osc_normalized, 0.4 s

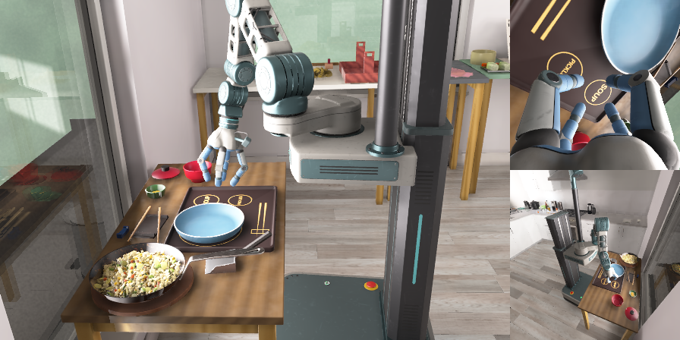R 404 -43 86, 16 24 -96, 98 5 18, 59, tips 0 -39 158, 39 0 157, 0 39 157, -39 0 157. Base. Camera 50 1271 693, 17 -90 -40, -99 -17 -4

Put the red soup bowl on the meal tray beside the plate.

[0.066, -0.138, 0.025, -0.047, 0.024, -0.431, 0.25, 0.000, 0.000, 0.000, 0.000, 0.000, 0.000, 0.000, 0.000, 0.000, 0.000, 0.000, 0.000, 0.000, 0.000, 0.000]
